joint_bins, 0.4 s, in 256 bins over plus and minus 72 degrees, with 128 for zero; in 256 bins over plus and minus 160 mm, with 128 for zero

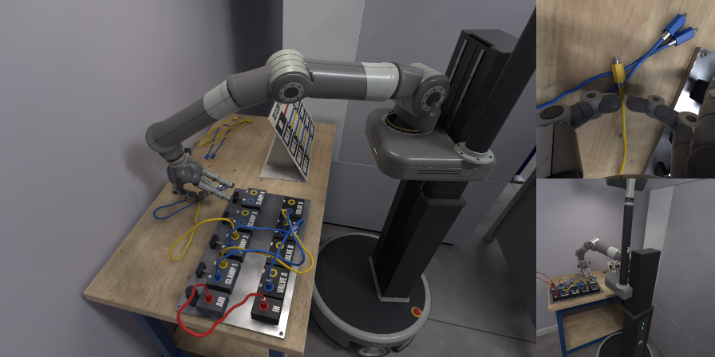R joints -18 73 -22 51 -140 -82 24, 735 74 35, -17 -12 -98, -98 -1 18, 5, tips 0 -17 156, 30 118 163, 0 11 157, -30 120 161. Torso joints 867. Base. Camera 430 793 747, 6 -76 -65, -100 -6 -2

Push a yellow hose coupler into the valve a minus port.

128 131 128 128 127 132 123 23 128 124 131 128 131 126 128 136 133 128 131 126 128 128 128 128
